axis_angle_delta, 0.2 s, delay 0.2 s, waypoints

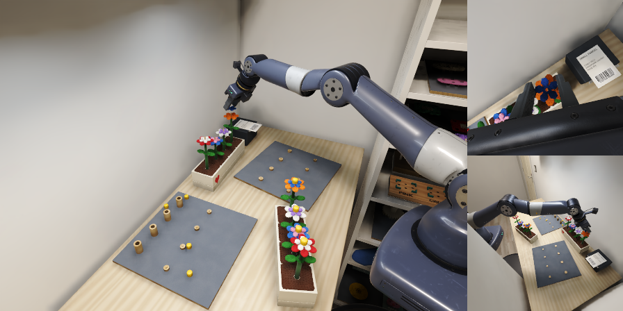R 871 -56 242, 56 3 -83, 5 -100 0, 37. Base. Camera 86 654 733, 60 -56 -57, -68 -73 -1

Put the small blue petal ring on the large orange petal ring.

position: 0.0 0.1 -2.6; gripper: 2.7
base: 0.0 0.0 0.1
